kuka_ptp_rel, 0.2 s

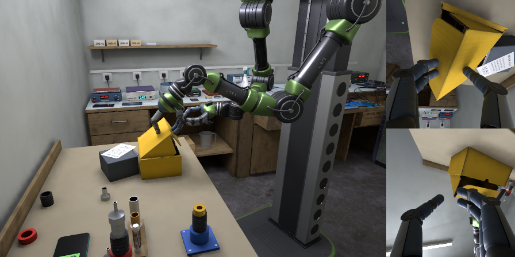R joints -25 -34 116 -97 -64 -11, 442 -225 132, 98 -1 -20, -6 95 -32, 24, tips 0 -21 146, 12 20 147, -12 20 146. L joints -27 23 94 -3 -69 -152, 608 -85 152, 4 -30 -95, 99 -9 7, 45, tips 0 32 145, 12 -30 146, -12 -31 147. Torso joints 652. Base. Camera 980 751 485, -47 -81 -34, -86 50 0

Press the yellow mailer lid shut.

R: GRIP(24.5)
L: PTP_REL {A1 -0.12, A2 -0.66, A3 0.56, A4 -0.28, A5 1.34, A6 0.08}
L: GRIP(41.5)
L: SET_thumb({thumb_x 0.0, thumb_y -2.2, thumb_z 0.1})
L: SET_index({index_x 0.0, index_y -0.7, index_z 0.6})
L: SET_middle({middle_x 0.0, middle_y 1.5, middle_z 0.5})
